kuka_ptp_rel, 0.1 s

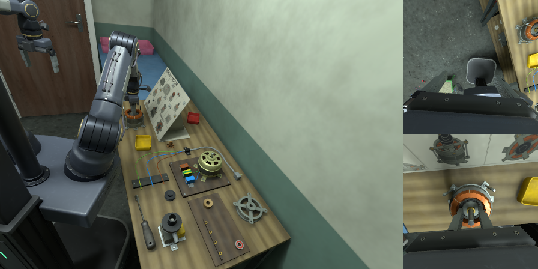R joints -18 56 -16 81 -9 48 75, 551 -129 83, -1 0 -100, -87 -49 1, 35. L joints -23 6 -8 103 -19 77 20, 381 203 340, 0 0 -100, 0 -100 0, 110. Torso joints 560. Base. Camera -442 -504 780, 79 -4 -61, 9 -98 18

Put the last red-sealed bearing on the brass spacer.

R: PTP_REL {A1 -0.62, A2 -1.56, A3 -0.11, A4 -0.16, A5 0.03, A6 1.82, A7 -0.04}
